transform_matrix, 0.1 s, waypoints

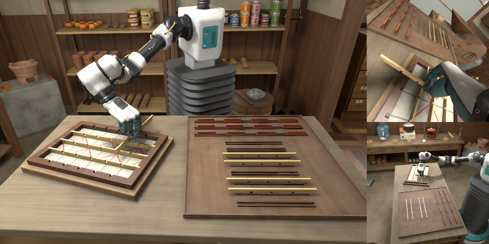R 486 -541 71, -3 0 -100, 75 67 -2, 1, tips 15 40 125, 22 56 125, 4 56 125, -9 38 59, -21 38 55. Base. Camera 1228 -675 531, -79 35 -50, 42 91 -3
matrix: -0.665 0.746 -0.030 0.486 0.746 0.666 -0.002 -0.541 0.018 -0.024 -1.000 0.071; gripper: 0.001; thumb: 0.015 0.040 0.125; index: 0.022 0.056 0.125; middle: 0.004 0.056 0.125; ring: -0.009 0.038 0.059; little: -0.021 0.038 0.055
base: 0.000 0.000 0.000

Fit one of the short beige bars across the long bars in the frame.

matrix: -0.665 0.746 -0.031 0.486 0.746 0.666 -0.003 -0.540 0.018 -0.025 -1.000 0.071; gripper: 0.000; thumb: 0.015 0.057 0.118; index: 0.020 0.047 0.122; middle: 0.005 0.050 0.122; ring: -0.010 0.038 0.059; little: -0.020 0.038 0.055
base: 0.003 -0.042 0.050
